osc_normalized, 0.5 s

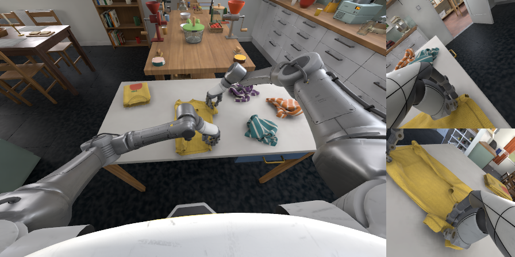R 723 -190 842, 0 -5 -100, -11 99 -4, 1, tips 18 45 132, 25 61 134, 7 63 135, -12 59 131. L 466 -125 828, -1 -4 -100, 7 100 -4, 0, tips 18 -46 132, 25 -61 135, 7 -60 135, -11 -57 131. Base. Camera 131 -8 1412, 60 -5 -80, -9 -100 0

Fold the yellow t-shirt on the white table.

[-0.001, 0.197, 0.246, -0.124, 0.012, -0.063, 1.00, 0.000, 0.000, 0.000, 0.000, 0.000, 0.000, 0.000, 0.000, 0.000, 0.000, 0.000, 0.000, 0.003, 0.066, 0.125, -0.113, -0.003, 0.037, 1.00, 0.006, -0.007, 0.006, 0.000, 0.000, 0.000, 0.000, 0.000, 0.000, 0.000, 0.000, 0.000, 0.000, 0.000, 0.000]
